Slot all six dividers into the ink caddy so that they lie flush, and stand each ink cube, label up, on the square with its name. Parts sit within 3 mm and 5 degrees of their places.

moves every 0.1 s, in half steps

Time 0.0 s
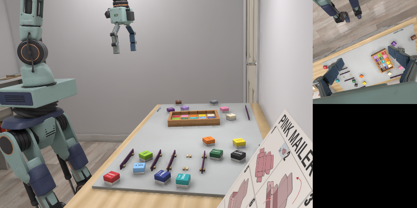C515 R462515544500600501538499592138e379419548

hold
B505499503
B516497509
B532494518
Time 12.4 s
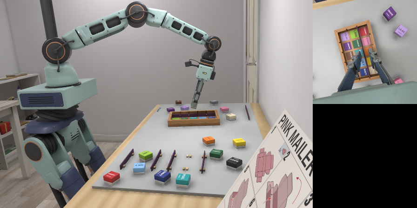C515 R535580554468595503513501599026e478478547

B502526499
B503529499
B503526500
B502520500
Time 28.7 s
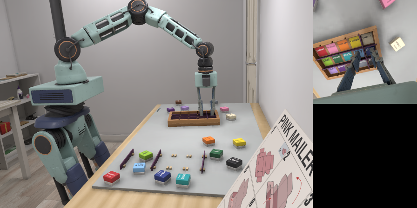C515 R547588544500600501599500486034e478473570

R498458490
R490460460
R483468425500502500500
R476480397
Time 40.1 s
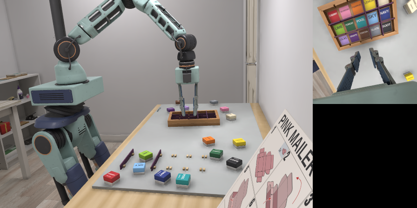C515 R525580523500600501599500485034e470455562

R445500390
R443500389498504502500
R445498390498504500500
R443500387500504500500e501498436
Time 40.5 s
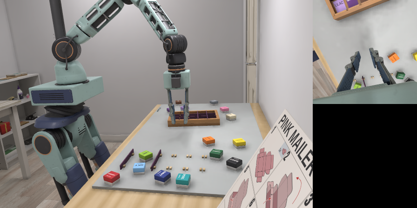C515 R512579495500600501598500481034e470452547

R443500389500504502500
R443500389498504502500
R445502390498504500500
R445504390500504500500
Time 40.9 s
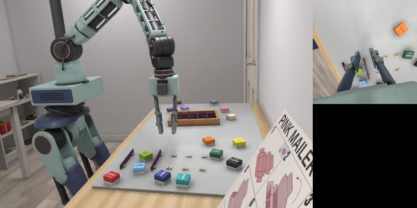C515 R499580471500600501598500478034e469453532

R445510392500504500500
R448520400498504500500
R459530422
R474536449e508534460
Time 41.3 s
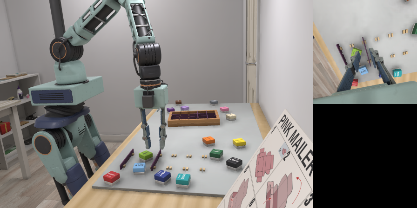C515 R489585451500600501597500476034e468458516

R485530473e509526478
R494514492e502510492
hold
R500498500
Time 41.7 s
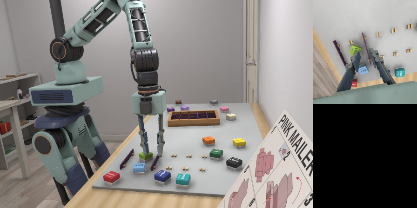C515 R488588449500600500597500476034e469462513

hold
R500500500500502500500
R502502500500502500481
R508508498
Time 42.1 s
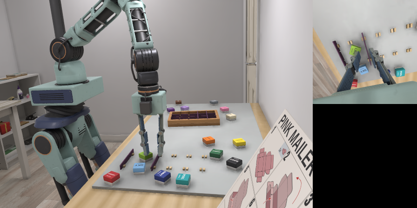C515 R488588449500600500597500475031e469462513

R512514497
R510520496
R508530502
R504534508
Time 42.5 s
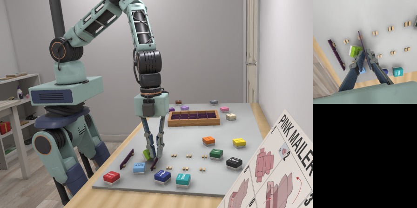C515 R490590447500600499597500475013e470464512

R501536514
R500520506
R502516504502500500484
R504516504502500500500
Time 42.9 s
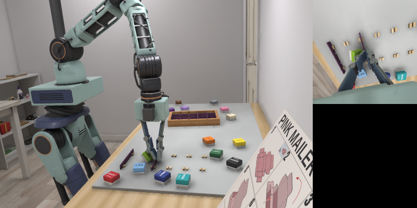C515 R490593448500600500597500475011e471466511

hold
hold
R502512504
hold
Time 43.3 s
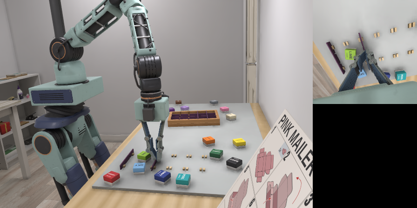C515 R490593448500600500597500475008e471466511

hold
hold
hold
hold
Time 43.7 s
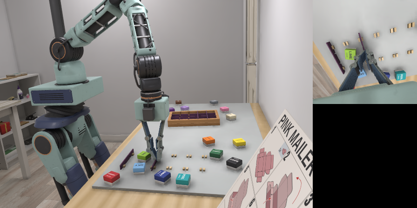C515 R490592447500600500597500475007e471466511

hold
hold
hold
R498518506
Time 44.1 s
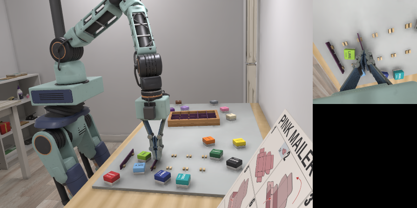C515 R491591447501600499597499475000e471465511

hold
hold
R496520506
R496508508
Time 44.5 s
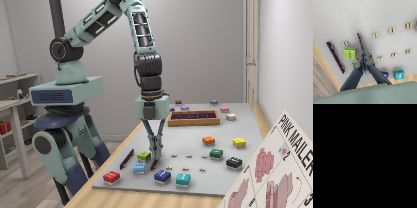C515 R491591447500600499597499475000e471465511

R497492512
R507472532
R520458553500498500500
R533460581
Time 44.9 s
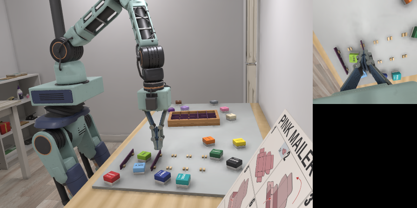C515 R493585456500600500597500476000e470460517

R540472602500496500500
R543486612
R545496616500496502500e506484582
R545502612500496502500e507492580
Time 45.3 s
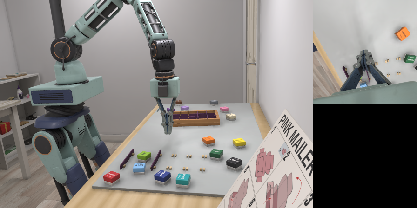C515 R502582481500600499598500479000e470454534

R545502614502496500500e501492574
R543500616502496500500
R543500612
R545502614500496500500
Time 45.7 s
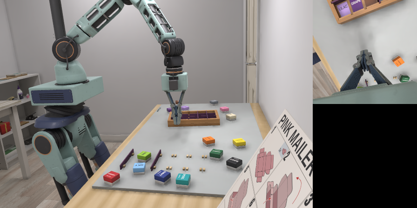C515 R512582506499600500598500481000e470452551

R545502616
R545500616502496498500
R545500614502496498500
R542502606500496500500e495518562
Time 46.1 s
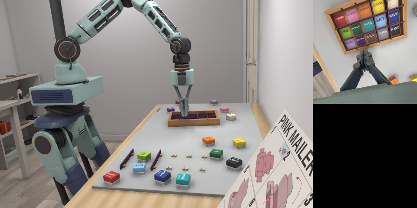C515 R522583531500600500599500484000e468453565

R540506602e495522560
R529510577502498500500e498518540
R520510553
R509508524
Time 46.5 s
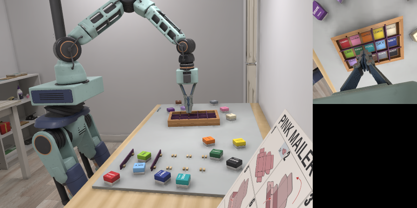C515 R527584547499600500599501486000e468458575

hold
R500500498
hold
hold
hold
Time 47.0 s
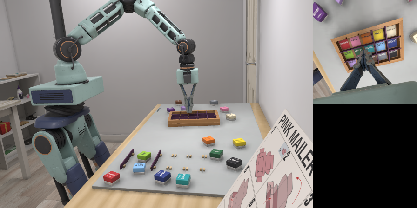C515 R527585547499600500599501486000e468458575

R495488488500500500534
R489476472
R480472445
R469480425500502500500
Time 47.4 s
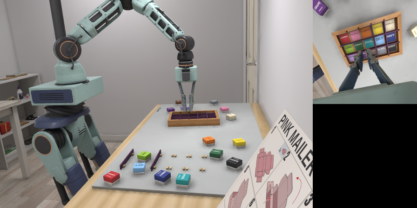C515 R525580540500600500599500486021e467454572

R462488406500504500500
R456494394500504500500
R455500390
R455500390498502500500
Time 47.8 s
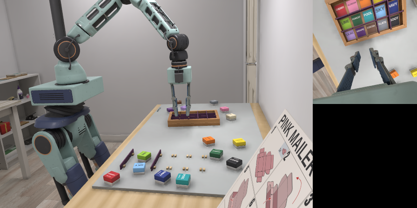C515 R516579518500600501599500483034e467450559

R455500390498504500500e508498444
R455500392500504502500
R455500390500504502500
R455500388
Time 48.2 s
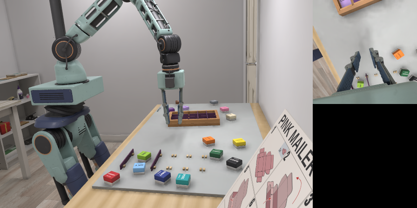C515 R506579494500600500598500481034e468450545

R455500390498504500500
R457500392
R457502390498504500500
R457508390500504500500e503526430
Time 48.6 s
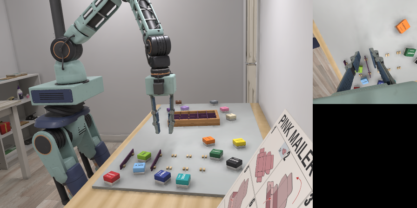C515 R497579469500600500598500478034e468452529

R458518400
R464526410498502500500
R475532437
R486534463
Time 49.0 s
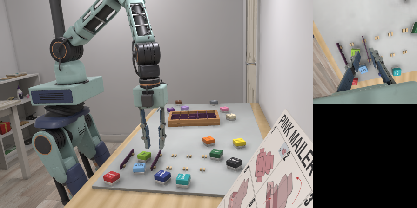C515 R489584450500600500597500477034e469459515

R495522484
R498506496500502500500
hold
hold
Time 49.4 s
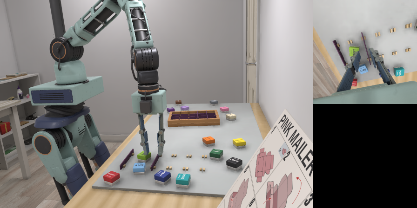C515 R488587448500600500597500476034e469461513

R506508500498500498481
R510516500
R508522500
R504526502
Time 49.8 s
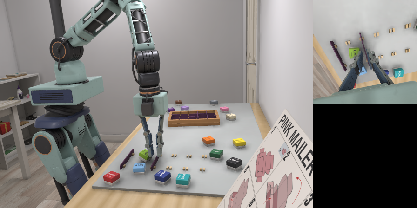C515 R490589448501600499597499476014e470463512

R500528504
R498522504
R500518502
R502518502502502502484
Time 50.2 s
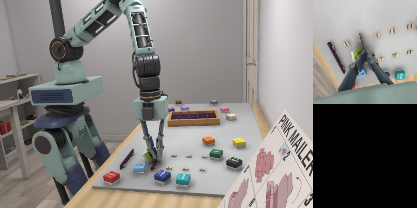C515 R490592448501600499597499476013e470465511

hold
R502514502500500500500
hold
hold
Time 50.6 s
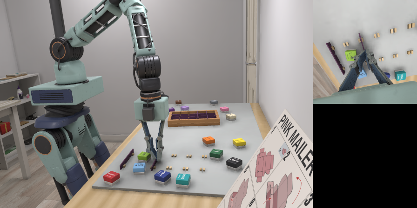C515 R490593448501600499597499475008e471465511

hold
hold
hold
hold
hold
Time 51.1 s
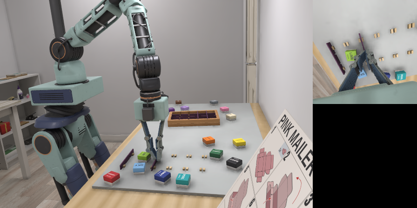C515 R490593448501600499597499475008e471465511

hold
hold
hold
hold
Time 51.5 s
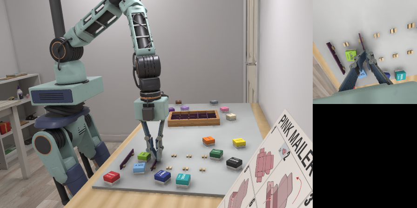C515 R490593448501600499597499475008e471465511

hold
hold
hold
hold
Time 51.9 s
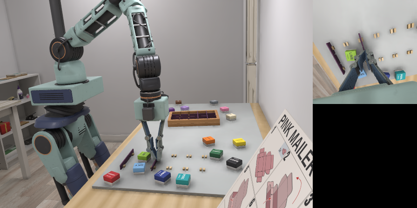C515 R490592448501600499597499475007e471465511

hold
hold
hold
hold
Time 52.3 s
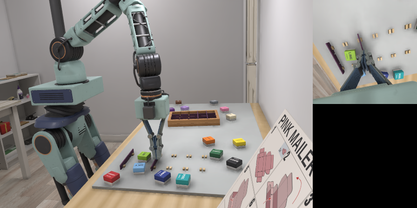C515 R491591448502600499597498475000e470464511

R492520504
R494508506
R496492510
R505472530
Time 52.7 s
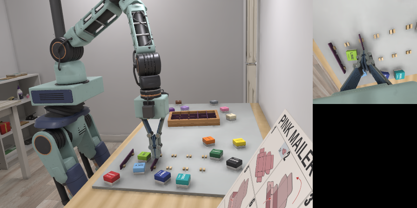C515 R490590449501600499597499475000e470464512

R520456553500498500500
R533458581500496500500
R540472602500496502500
R543488610500496502500e506478584
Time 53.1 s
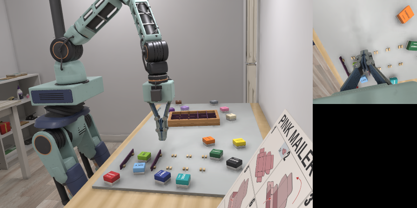C515 R497582468501600499597499478000e469455525

R543496614e506486582
R541500614502496500500
R545502616502496500500
R545502614500496500500
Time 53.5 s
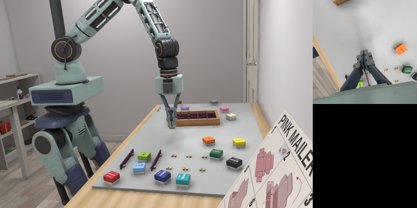C515 R507582494500600499598499480000e470452543

R543502614500496500500
R543500616502496500500
R545500616502496500500
R545502614500496500500e493510572
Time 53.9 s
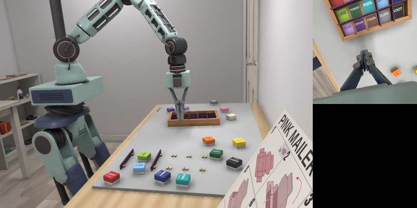C515 R516582519500600499599500483000e468452558

R543502612500496500500e493514570
R541502610e493516562
R538506600502496500500e494516552
R529510577
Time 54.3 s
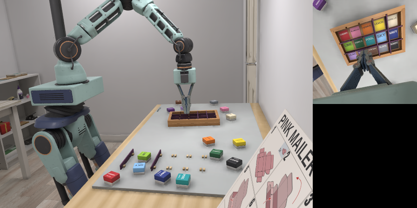C515 R525583542500600499599500486000e467455573

R520512551500498498500
R511508526
hold
hold
